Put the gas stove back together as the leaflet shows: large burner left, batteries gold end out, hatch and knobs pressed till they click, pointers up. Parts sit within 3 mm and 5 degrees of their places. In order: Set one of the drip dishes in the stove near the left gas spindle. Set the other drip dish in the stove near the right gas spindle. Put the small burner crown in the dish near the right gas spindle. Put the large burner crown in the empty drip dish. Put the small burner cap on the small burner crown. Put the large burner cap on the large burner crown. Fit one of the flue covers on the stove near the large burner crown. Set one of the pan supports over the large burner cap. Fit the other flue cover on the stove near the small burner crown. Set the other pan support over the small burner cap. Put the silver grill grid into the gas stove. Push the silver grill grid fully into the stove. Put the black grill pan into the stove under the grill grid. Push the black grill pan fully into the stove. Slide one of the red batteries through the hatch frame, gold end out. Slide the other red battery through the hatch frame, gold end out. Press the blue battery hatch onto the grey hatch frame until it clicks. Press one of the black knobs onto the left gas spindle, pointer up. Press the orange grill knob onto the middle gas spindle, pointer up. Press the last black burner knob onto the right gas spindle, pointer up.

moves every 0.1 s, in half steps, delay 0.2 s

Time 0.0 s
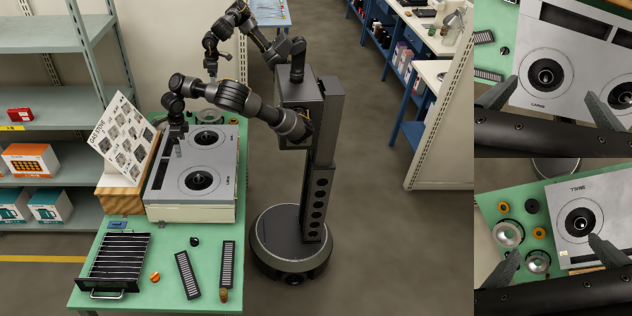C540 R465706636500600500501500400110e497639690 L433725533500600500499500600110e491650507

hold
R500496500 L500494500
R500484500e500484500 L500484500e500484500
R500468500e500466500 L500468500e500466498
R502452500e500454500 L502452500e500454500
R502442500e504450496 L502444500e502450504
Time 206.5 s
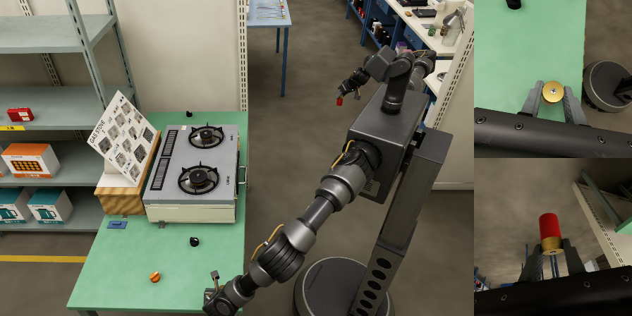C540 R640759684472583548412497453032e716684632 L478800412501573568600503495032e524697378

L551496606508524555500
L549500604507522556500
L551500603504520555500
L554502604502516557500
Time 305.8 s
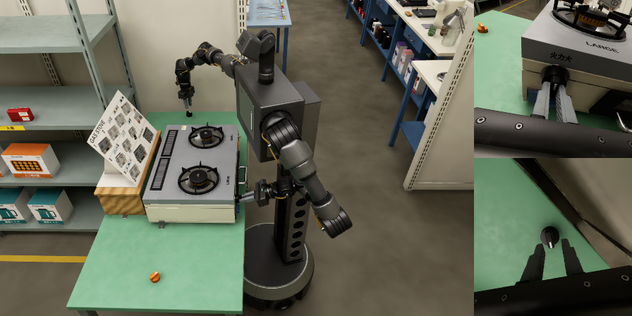C540 R410799731500600500554500584028e453695699 L494786512408538504504500600012e585757455

L479500500
L475500499
L473500501
L469500500
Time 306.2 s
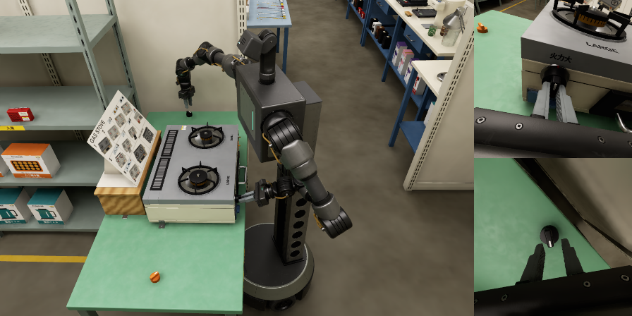C540 R411798731500600500554500584028e453695699 L494786512408538504504499600012e584757456

R496504501 L463500500
L458500501
L492502500500500500500
L492500500
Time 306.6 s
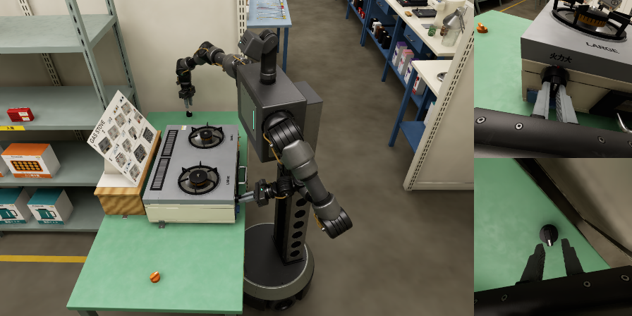C540 R411798731499600500554500584028e453694699 L494786512408539504504500600012e584758456

hold
R498500499
hold
R496502499
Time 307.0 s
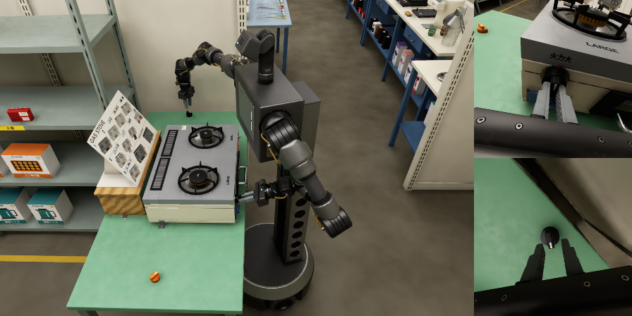C540 R410799731500600500554500584028e454694699 L494786512408538504504500600012e585757456

L496500501
hold
R498500499
hold
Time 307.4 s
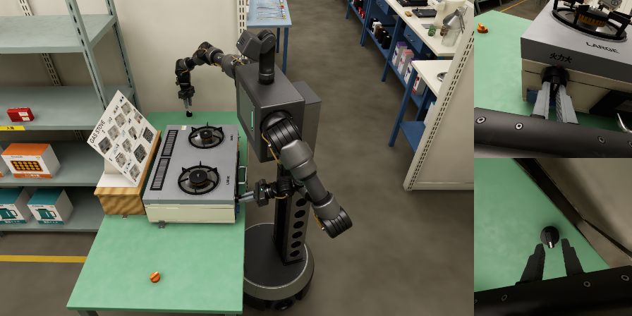C540 R410799731500600500554500584028e453695699 L494786512408538504504500600012e585757456

L500500500
hold
hold
hold
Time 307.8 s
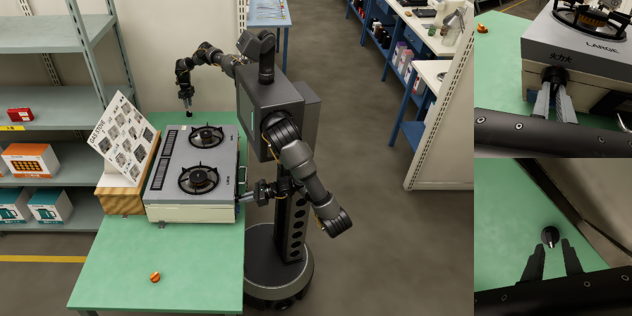C540 R410798731500600500554500584028e453695699 L494786512408538504504500600012e585757456

hold
L500500500500500500514
hold
hold
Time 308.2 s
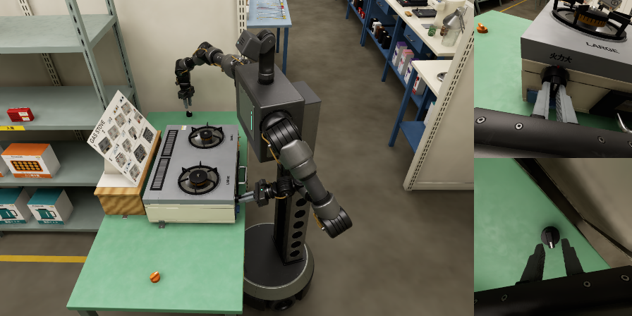C540 R410798731500600500554500584028e453695699 L494786512408538504504500600012e585757456

hold
R501510496500502500500 L507500498
R499528489500506500500 L518500497
R497542487500508500500 L530500498
R498544491 L535500500
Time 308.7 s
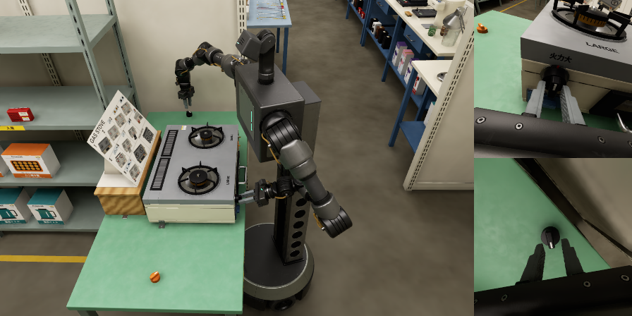C540 R410799731500600500554500584028e453695699 L494786512408538504504500600026e585757456

R501540498 L553504496497508497503
R500532500 L580512487486522492500
R502520499 L596522475478532490500
R501508498 L595532458476538491500
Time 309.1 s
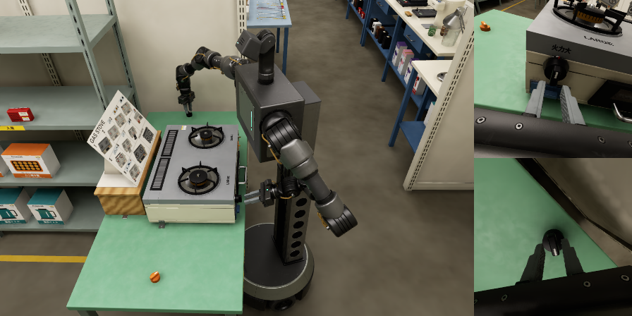C540 R409807729500600500557500582028e450700696 L500786512408538504504500600026e589752453

L560536442476538491500
L508538427476538491500
L461534425475538493500
L431528429475538493500
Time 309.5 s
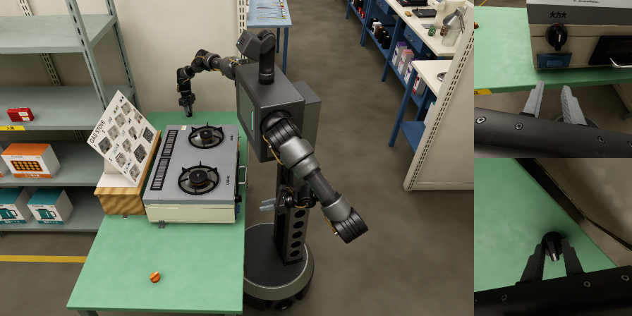C540 R410810729500600500557500582028e450703695 L519792504414547520530515594029e589737434

L418522438475536493500
L414518443472536494500
L411514446472534496500
L409512447474534497500
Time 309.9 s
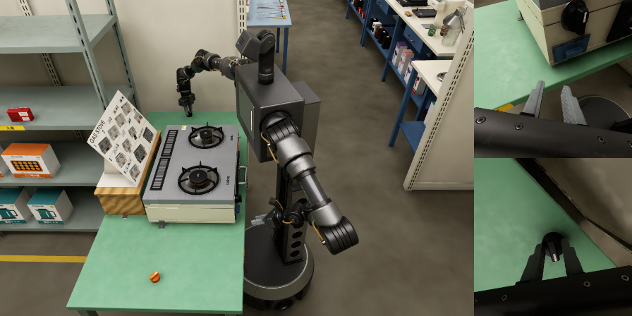C540 R410811729500600500557500582028e450702695 L508798490424556533555529579029e574727417

L406510449472532496500e433468465
L408508449470530496500
L406506451470530496500
L406504451468528495500
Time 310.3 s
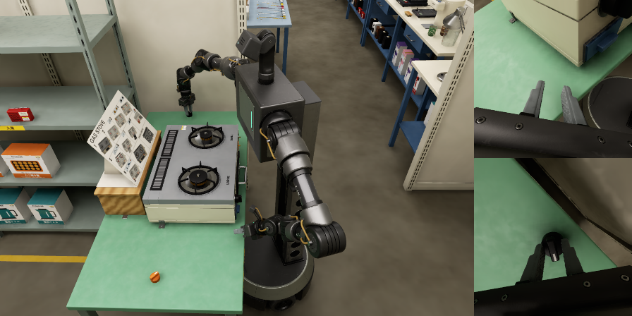C540 R410811729500600500557500582028e450702695 L489801479433564538572541557029e560719408

L406504451466528495500
L406504451466526495500
L406504451464524494500
L404502450461522491500
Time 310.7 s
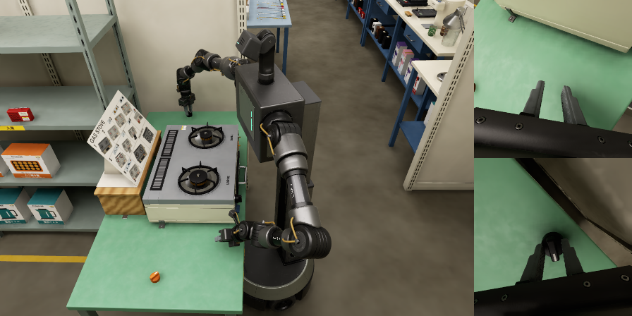C540 R410811729500600500557500582028e450702695 L470802469443574534582549531029e548718405

L406500451460520489500
L404498448458520488500e386506514
L407498447457518484500e375504523
L405494446455518481500e369500532
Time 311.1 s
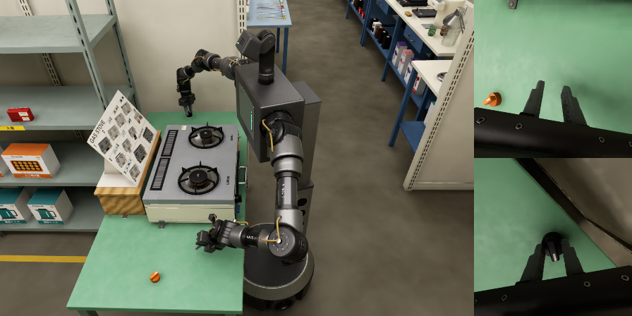C540 R410810729500600500557500582028e450702695 L452803460450583524586550507029e531722406

L405492446454518479500
L407492447455516477500
L414492451458514474500
L423490456462512473500
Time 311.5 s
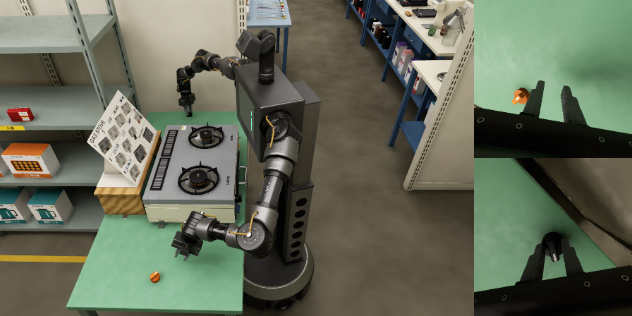C540 R410811729500600500557500582028e450702695 L430802447463593500591536479029e505722412

L434490461466512474500
L443492465472510475500
L461496477480506482500
L482500489490504491500
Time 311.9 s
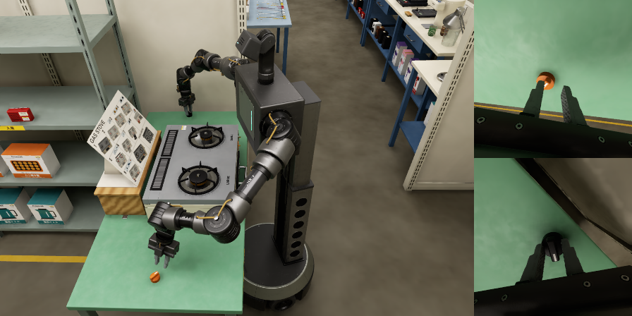C540 R410811729500600500557500582028e450702695 L414799438479595477592512464029e480718425

hold
hold
hold
hold
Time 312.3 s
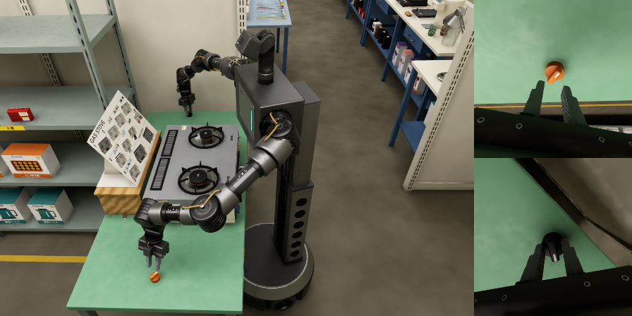C540 R409811729500600500557500582028e450702695 L408799434486594469592500460029e471715433

hold
L499500502
R498500499 L499500502
hold
hold
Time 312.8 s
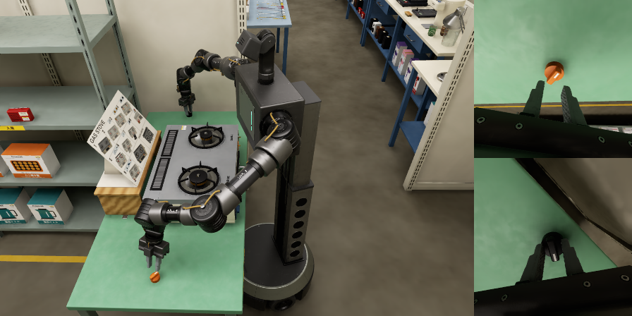C540 R410811729500600500557500582028e450702695 L408799435486594469592501460029e471715433

hold
R500500500500500500472
hold
hold
hold
